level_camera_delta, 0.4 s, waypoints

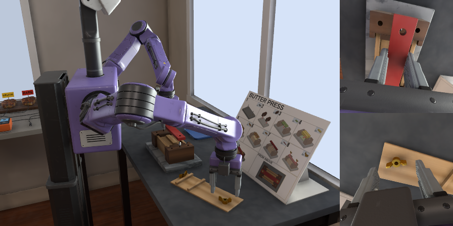R 161 595 919, 0 100 0, -95 0 31, 68. L -26 520 1329, 0 100 1, 93 0 36, 31. Base. Camera 651, -1 33 94, 100 3 0

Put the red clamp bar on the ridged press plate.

R500500501 L499509498499500500469 B500500500
